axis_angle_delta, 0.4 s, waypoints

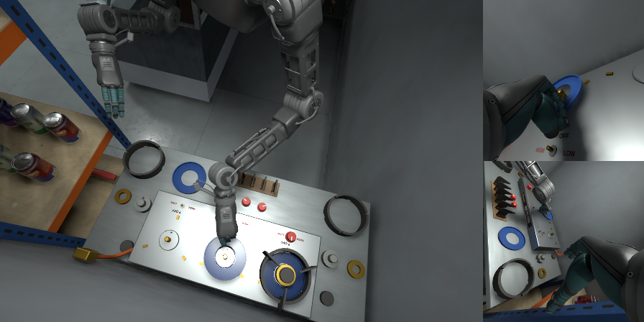R 432 -48 294, 41 2 -91, 30 94 15, 96, tips 15 -12 123, 21 106 124, 4 106 125, -13 107 122. L 450 467 95, 17 21 -96, -57 -78 -27, 0, tips 17 -39 106, 19 -52 108, 6 -45 62, -10 -43 55. Base. Camera 500 552 917, -31 -27 -91, -72 70 4

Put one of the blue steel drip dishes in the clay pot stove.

right position: 0.0 0.0 0.0
left position: 0.0 -0.3 -1.7; rotation: 0.75 -0.66 -0.05 1.4; thumb: 0.4 -2.3 -1.7; index: 0.6 2.2 -2.0; middle: 0.0 0.1 0.1; ring: 0.0 0.0 0.0
base: 0.0 0.0 0.0
